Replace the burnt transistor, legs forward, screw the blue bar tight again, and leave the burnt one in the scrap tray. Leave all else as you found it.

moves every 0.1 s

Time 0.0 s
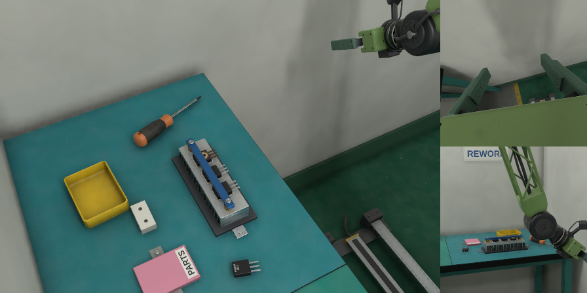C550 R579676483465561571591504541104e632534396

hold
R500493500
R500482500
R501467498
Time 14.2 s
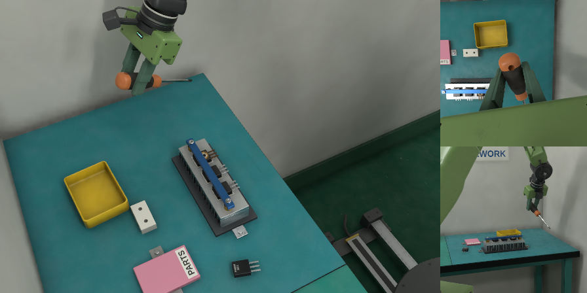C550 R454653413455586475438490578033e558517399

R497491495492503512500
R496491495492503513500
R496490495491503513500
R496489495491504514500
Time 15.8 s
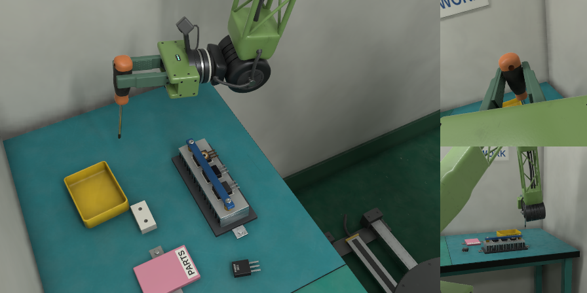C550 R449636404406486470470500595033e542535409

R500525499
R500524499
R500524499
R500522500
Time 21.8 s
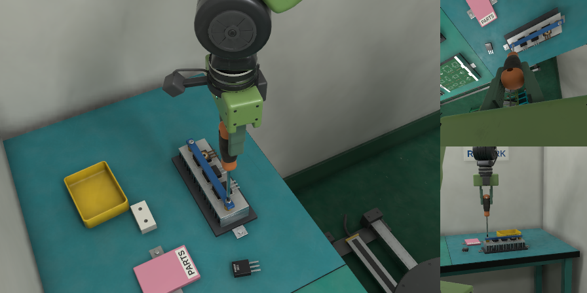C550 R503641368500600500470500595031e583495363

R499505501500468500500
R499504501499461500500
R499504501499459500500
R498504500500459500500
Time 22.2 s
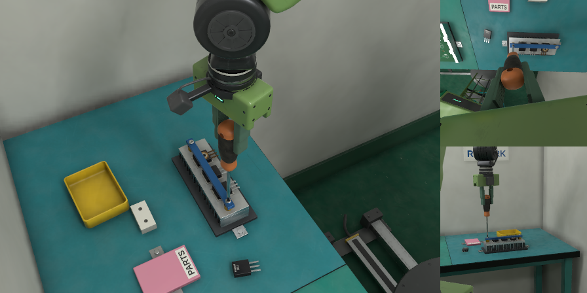C550 R502642369500600500425500567031e583496364

R498504500500459500500
R498504500499458500500
R499504500499458500500
R499504499500459500500
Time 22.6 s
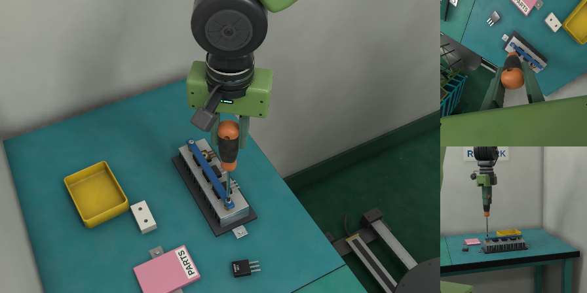C550 R502642369500600500401500511031e582496364

R499504499500459500500
R499504499499459499500
R499504499499459499500
R499504498500459500500
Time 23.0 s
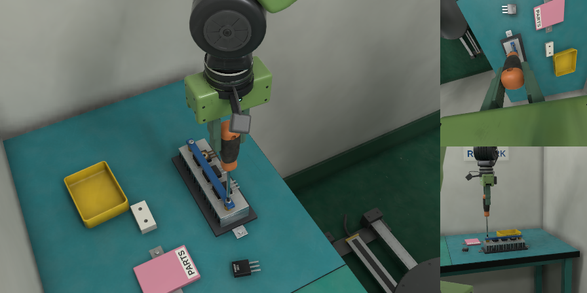C550 R501642369500600500412500452031e582496363

R500504498500459500500
R500504498499459499500
R500504498499459499500
R500504498499459499500
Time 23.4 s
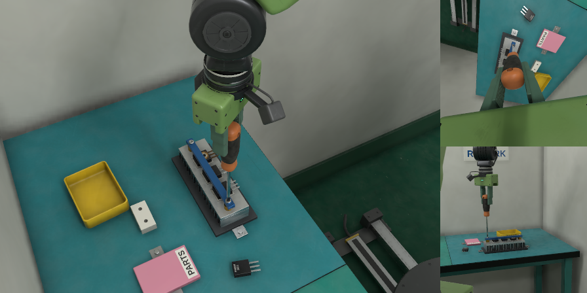C550 R501642368499600500456500410031e582496363

R500504498499459499500
R501504498499459499500
R501504498500459500500
R501504498500459499500
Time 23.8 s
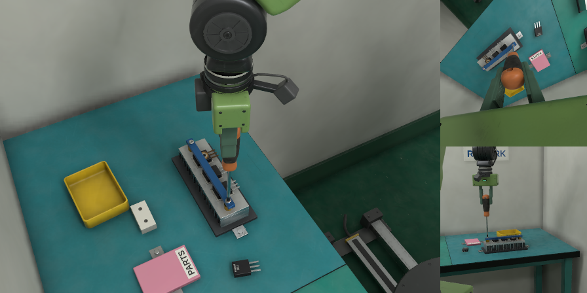C550 R501642367499600500516501401031e582496363

R501504499500459499500
R502504499499459499500
R502503499500459499500
R501504499500459499500
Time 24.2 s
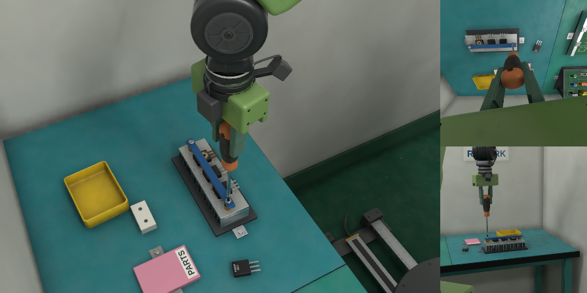C550 R501641367499600500570500429031e582496363

R502503499500459499500
R502503500500459499500
R502503499500458499500
R502503500500459500500
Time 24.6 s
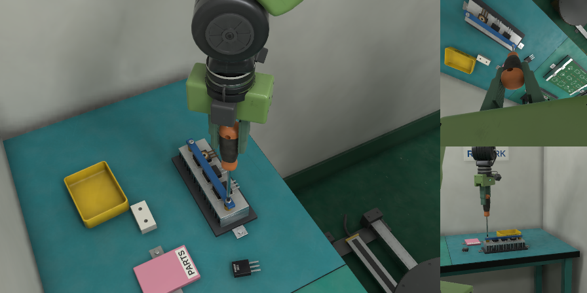C550 R502641367499600500599501483031e583496363

R502503500500459499500
R501503500500460499500
R501503500500473499500
R501503500500489500500
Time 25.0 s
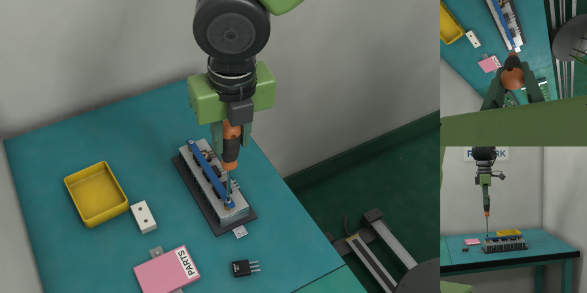C550 R502641367500600500594500535031e583495363

hold
hold
R500496500
R500489500500501499500
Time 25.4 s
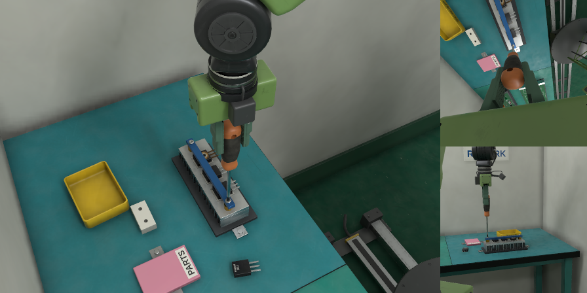C550 R502641367500600500593500537031e583495363

R499486502500509500500
R497490504500517500500
R496495506500525500500
R495499507500530500500
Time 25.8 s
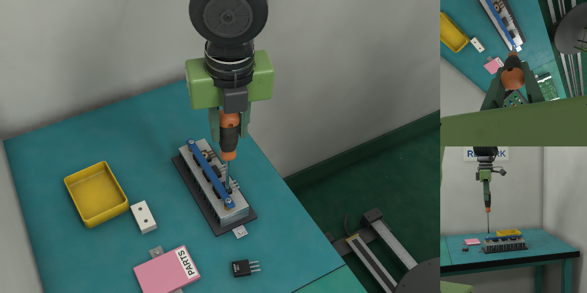C550 R501637369500600500599500514031e585494363

R495500508500532500500
R495500508500532500500
R495500508500531500500
R495500508500531500500
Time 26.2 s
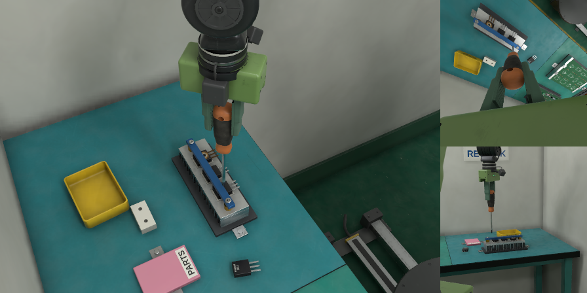C550 R499637372500600500594500466031e584495365

R495500508500532500500
R495499508500532500500
R495499508500532500500
R495500508500532500500
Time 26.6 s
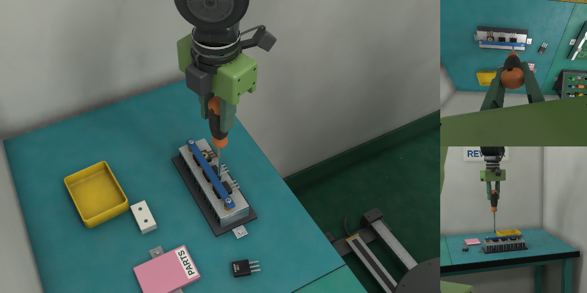C550 R497636376500600500567500426031e582496367

R496500509500532500500
R496500509500532500500
R495500509500532500500
R495500508500532500500
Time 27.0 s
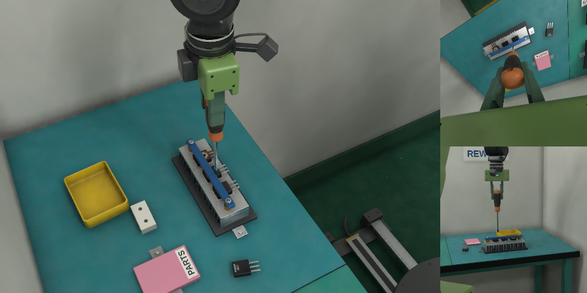C550 R495636379500600500524500403031e581497369

R496500509500532500500
R496500509500531500500
R496500509500531500500
R496500509500532500500
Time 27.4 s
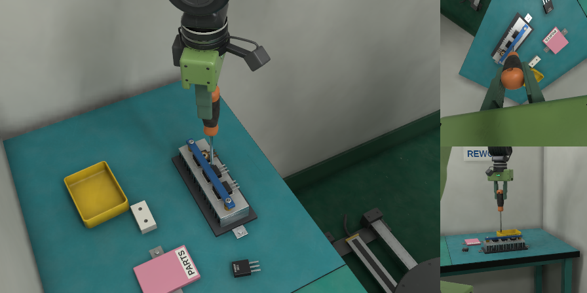C550 R493637383500600500477500403031e579498371

R496500509500532500500
R496500509500532500500
R497500509500532500500
R497499509500532500500
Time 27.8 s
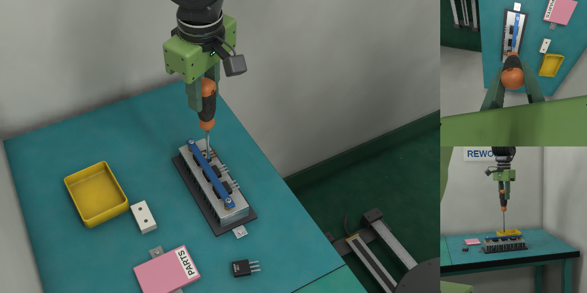C550 R491637387500600500434500425031e578498373

R496499508500532500500
R496500508500532500500
R497500508500532500500
R497500509500532500500
